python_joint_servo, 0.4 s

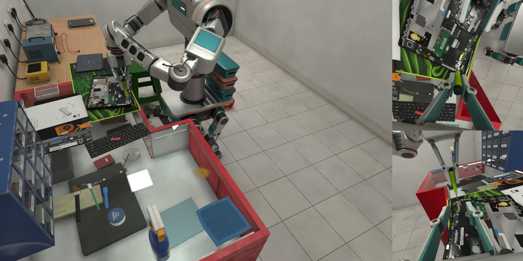R joints 49 26 -66 99 -96 38 -55, 521 112 897, 10 95 -30, 99 -10 3, 42. L joints 66 39 -53 106 134 -148 -152, 532 250 924, 0 0 -100, -100 -1 0, 13. Torso joints 267. Camera 670 1339 1595, -33 -65 -68, -90 43 3
right.servo_j([0.858, 0.452, -1.146, 1.724, -1.677, 0.659, -0.960])
right.gripper.move(0.042)
left.servo_j([1.151, 0.677, -0.932, 1.848, 2.340, -2.585, -2.659])
left.gripper.move(0.013)
torso.move(0.267)

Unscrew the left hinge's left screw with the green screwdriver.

right.servo_j([0.858, 0.451, -1.146, 1.721, -1.675, 0.660, -0.963])
left.servo_j([1.128, 0.670, -0.918, 1.845, 2.324, -2.591, -2.699])
left.gripper.move(0.000)
